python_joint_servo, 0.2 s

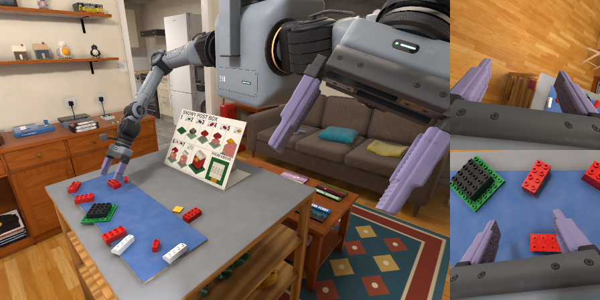R joints 65 77 -111 107 -8 -12 -103, 461 -363 84, 55 29 -78, 46 -89 0, 79. L joints 77 125 -56 130 -65 15 -44, 325 531 452, 59 -3 -80, 38 -87 32, 94. Torso joints 748. Base. Camera 508 658 551, -46 -80 -38, -86 51 -2
right.servo_j([1.137, 1.345, -1.931, 1.871, -0.144, -0.205, -1.797])
right.gripper.move(0.079)
left.servo_j([1.348, 2.178, -0.985, 2.273, -1.138, 0.260, -0.762])
left.gripper.move(0.094)
torso.move(0.748)
base.move(0.000, 0.000, 0.000)

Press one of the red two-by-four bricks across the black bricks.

right.servo_j([1.082, 1.389, -1.939, 1.871, -0.065, -0.251, -1.746])
left.servo_j([1.347, 2.177, -0.984, 2.272, -1.138, 0.259, -0.762])
